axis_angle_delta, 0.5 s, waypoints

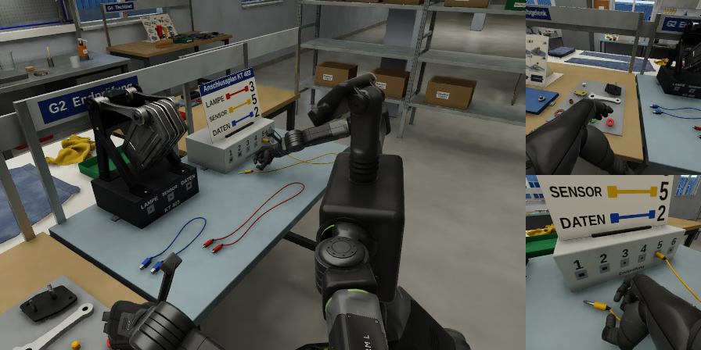R 456 -499 31, 50 34 -80, 56 -83 0, 12, tips 18 28 107, 17 67 108, 6 44 74, -10 40 66, -21 39 60. L 379 370 172, 11 -63 -77, -98 -17 0, 96, tips 15 12 123, 21 -106 124, 4 -106 125, -13 -107 122, -28 -104 102. Base. Camera 20 753 757, 27 -82 -50, -95 -31 0

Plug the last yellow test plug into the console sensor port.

right position: 3.0 0.7 -2.3; rotation: -0.60 0.79 0.11 5.7; gripper: 1.3; thumb: 0.0 0.0 0.0; index: 0.0 0.0 0.0; middle: 0.0 0.0 0.0; ring: 0.0 0.0 0.0; little: 0.0 0.0 0.0
left position: 0.0 0.0 0.0; thumb: 0.0 0.0 0.0; index: 0.0 0.0 0.0; middle: 0.0 0.0 0.0
base: 0.0 0.0 0.0
